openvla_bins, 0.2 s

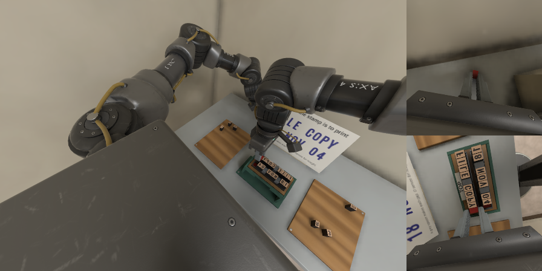R 209 71 498, 12 68 72, -72 56 -41, 21. L 315 -126 744, 47 38 80, 34 76 -56, 10. Base. Camera 551, 0 -59 -81

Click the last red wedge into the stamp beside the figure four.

129 119 113 128 128 128 48 126 126 124 128 128 128 0 128 128 128
